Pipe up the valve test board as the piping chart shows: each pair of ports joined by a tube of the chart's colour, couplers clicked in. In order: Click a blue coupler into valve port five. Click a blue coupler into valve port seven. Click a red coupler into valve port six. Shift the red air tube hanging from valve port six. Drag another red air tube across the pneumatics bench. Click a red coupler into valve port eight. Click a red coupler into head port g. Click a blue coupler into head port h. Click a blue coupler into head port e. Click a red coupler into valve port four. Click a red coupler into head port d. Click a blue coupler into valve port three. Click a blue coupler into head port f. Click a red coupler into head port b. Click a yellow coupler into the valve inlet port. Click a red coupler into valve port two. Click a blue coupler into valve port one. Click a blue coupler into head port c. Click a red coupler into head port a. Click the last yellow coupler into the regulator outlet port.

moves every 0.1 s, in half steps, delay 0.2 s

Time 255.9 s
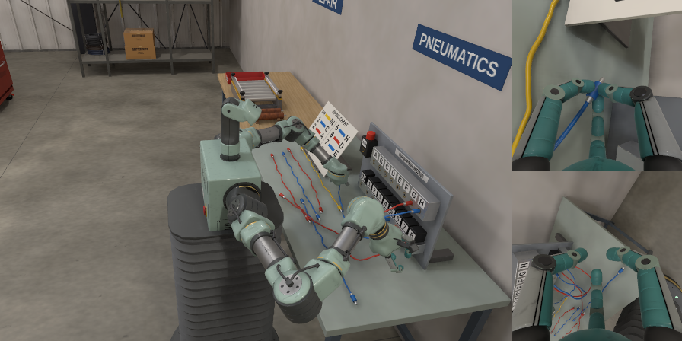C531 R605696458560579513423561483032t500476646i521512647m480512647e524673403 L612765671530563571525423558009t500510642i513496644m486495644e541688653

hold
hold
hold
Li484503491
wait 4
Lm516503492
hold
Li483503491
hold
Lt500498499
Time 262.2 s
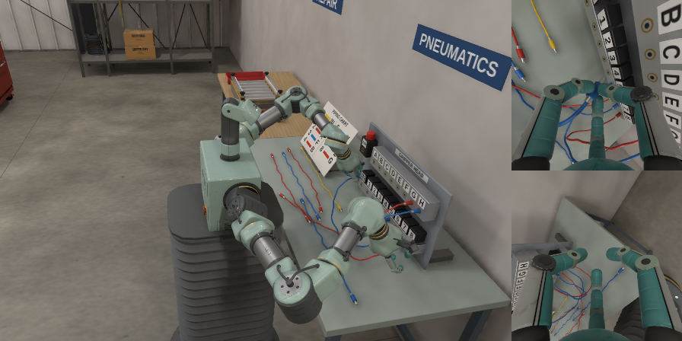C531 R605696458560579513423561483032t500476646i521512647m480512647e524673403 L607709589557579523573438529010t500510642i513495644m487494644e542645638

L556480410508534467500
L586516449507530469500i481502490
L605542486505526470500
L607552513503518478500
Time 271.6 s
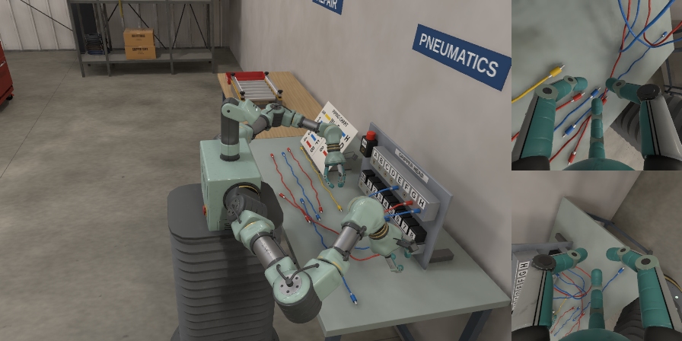C531 R605696458560579513423561483032t500476646i521512647m480512647e524673403 L594741621509579439512439422031t500523646i521488646m480489647e520682671

L460556549475548501500
L462564543477544501500
L466570529479536502500
L473572515485528502500
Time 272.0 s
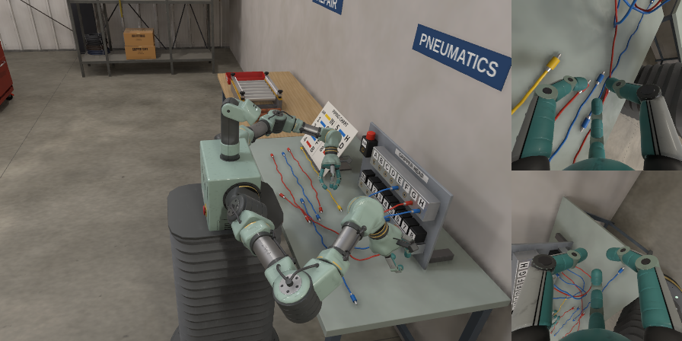C531 R605696458560579513423561483032t500476646i521512647m480512647e524673403 L588749628493570429493429430031t500523646i521488646m480489647e524690668

L481564501
L488548492
L492528493
hold
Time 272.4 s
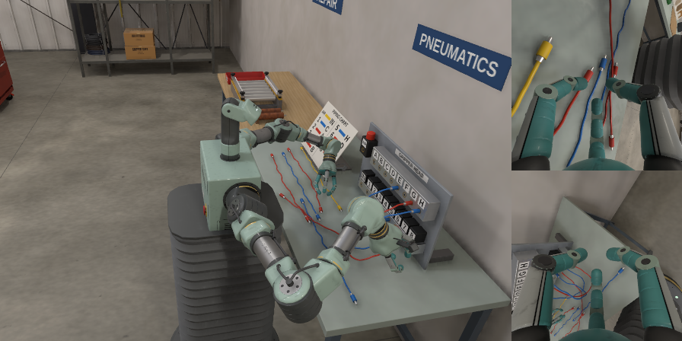C531 R605696458560579513423561483032t500476646i521512647m480512647e524673403 L584760631481564425485423438031t500523646i521488646m480489647e529698663

L496502499
hold
hold
hold
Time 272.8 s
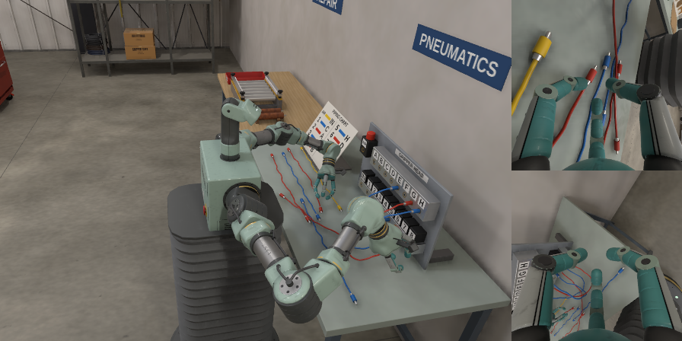C531 R605696458560579513423561483032t500476646i521512647m480512647e524673403 L583763630481564426484423438031t500523646i521488646m480489647e529699663

hold
L496498499
hold
L496498499
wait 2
L495504488
L492512477
L487518467498500499500
L484522462
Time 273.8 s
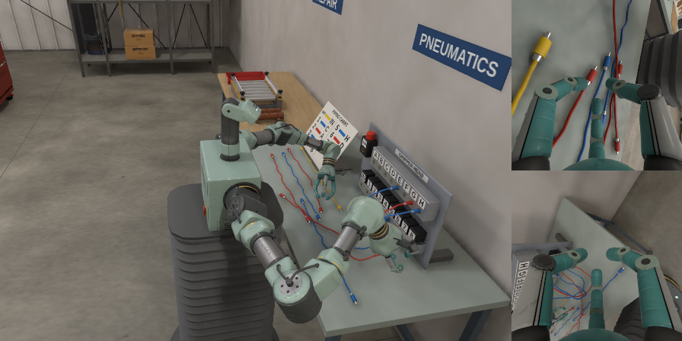C531 R605696458560579513423561483032t500476646i521512647m480512647e524673403 L583763629481564426484423438031t500523646i521488646m480489647e529699663

L484526462498498499500
L488530465
L491530474
L493526483t500499500i498501500m501501500
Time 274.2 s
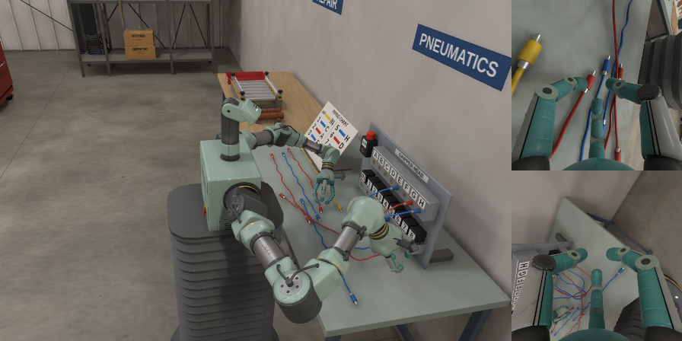C531 R605696458560579513423561483032t500476646i521512647m480512647e524673403 L581768623481564425484423438031t500523646i521488646m480489647e527702664

L495522490t500497499i496502499m505503498
L495516494t500497500i498501500m503501500e512506489
L496514499t500499500m502501500
L498510501t500494498i493504497m507504497
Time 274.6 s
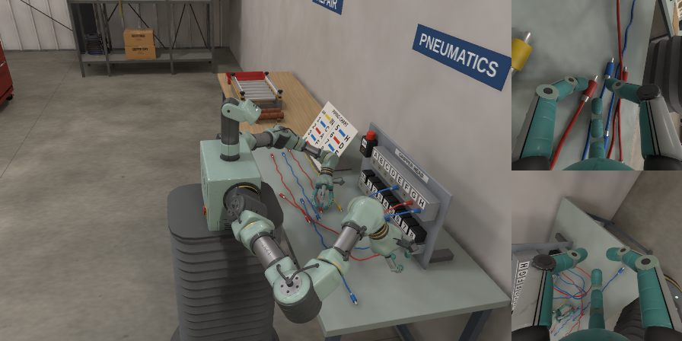C531 R605696458560579513423561483032t500476646i521512647m480512647e524673403 L581772621481564425484423438026t500521646i519490646m482490646e527704663

L498506501t500499500i499500500m501501500
Lt500494498i493504497m507504497
Lt500491496i487507494m513507493
Li488506494m512506493
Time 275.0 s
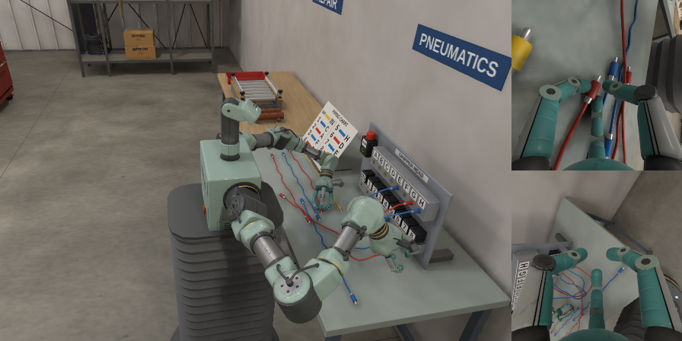C531 R605696458560579513423561483032t500476646i521512647m480512647e524673403 L581773621482564425484423438019t500518645i516492645m485492645e528704662

Lt500494497i487505493m513505493
L498496499t500496497i486505492m514505492
L498488499t500496498
L498478499
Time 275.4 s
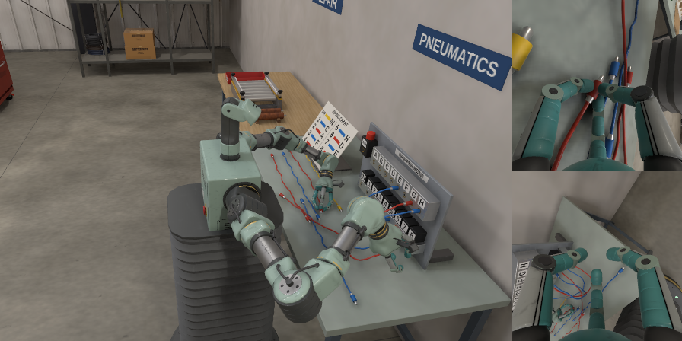C531 R605696458560579513423561483032t500476646i521512647m480512647e524673403 L581774621481564425484423438010t500510642i514495644m487496644e528704662

L498466501t500497499i485504493m514504493
L498456501
L496450501
L496450499
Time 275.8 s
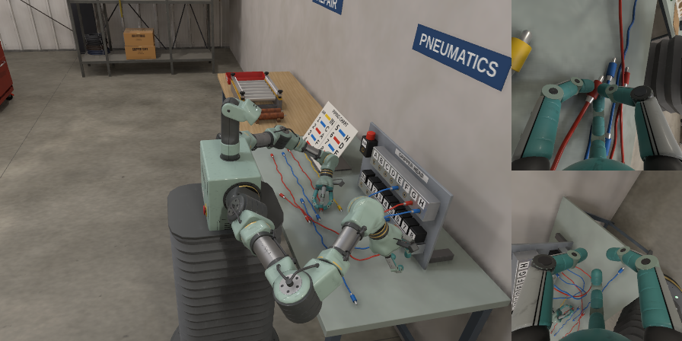C531 R605696458560579513423561483032t500476646i521512647m480512647e524673403 L581770621482564425484423438009t500510642i514495644m488496643e527702663

L496462499i485504492
hold
hold
Lm515503493
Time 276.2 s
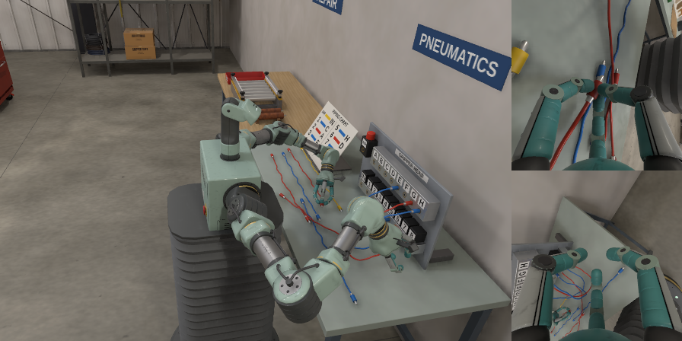C531 R605696458560579513423561483032t500476646i521512647m480512647e524673403 L581764620482564425484423438009t500510642i514495644m488496643e526698665

hold
hold
L498472499
L500448500499496502500i484503492m515503492
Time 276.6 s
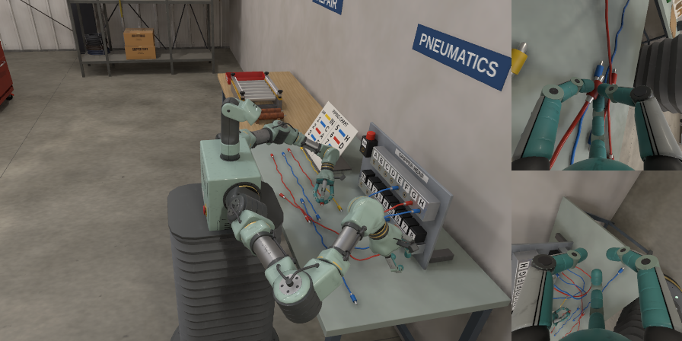C531 R605696458560579513423561483032t500476646i521512647m480512647e524673403 L581764620481564425484423438009t500510642i514495644m488496644e526698665

L502428499498484506500
L506426495496472513500
L508430494493462517500t500498499
L509438490492456519500
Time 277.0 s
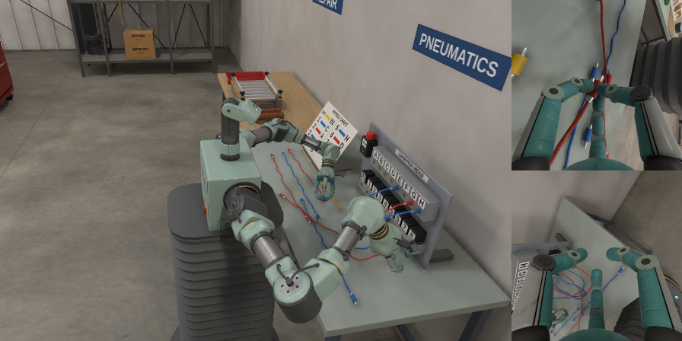C531 R605696458560579513423561483032t500476646i521512647m480512647e524673403 L581757620484563424488422438009t500510642i514495644m488496644e524694668

L511444491490454518500
L514450488490454518500
L519456485488454519500
L524464482488454519500
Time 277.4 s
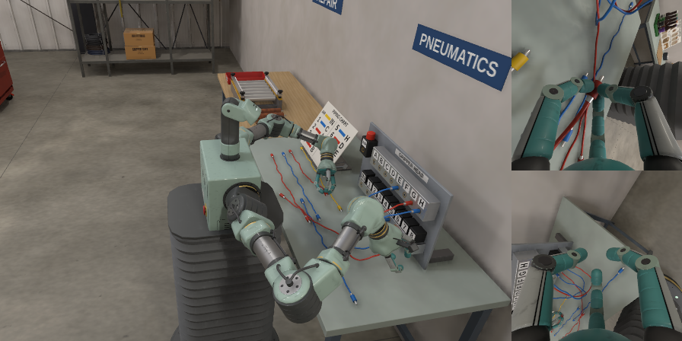C531 R605696458560579513423561483032t500476646i521512647m480512647e524673403 L584746619497558419513420442009t500510642i514495644m488496644e517692672

L527472481486454519500
L529478480487454517500e483500509
L529486480487454517500
L532492478485454516500
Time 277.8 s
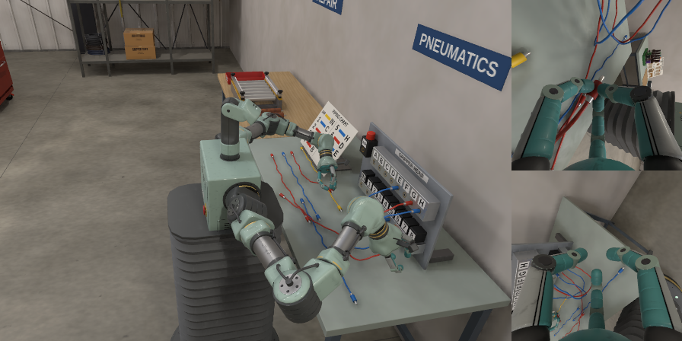C531 R605696458560579513423561483032t500476646i521512647m480512647e524673403 L588742616510554416532419451009t500510642i514495644m488496644e514692675

L532498478485454516500
L532502476483454516500
L530506478483454516500i483503491
L530510478481454515500m515503492
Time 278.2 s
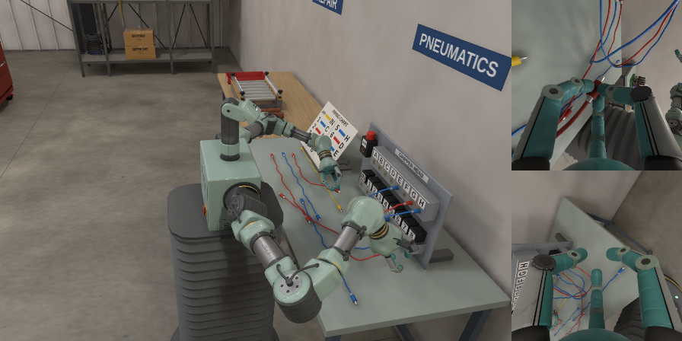C531 R605696458560579513423561483032t500476646i521512647m480512647e524673403 L594741612526549417550419468009t500510642i514495644m488496644e511693676

L527518481481454513500
L524524482479454513500
L522528482479454513500i483502491
L520528481478456512500
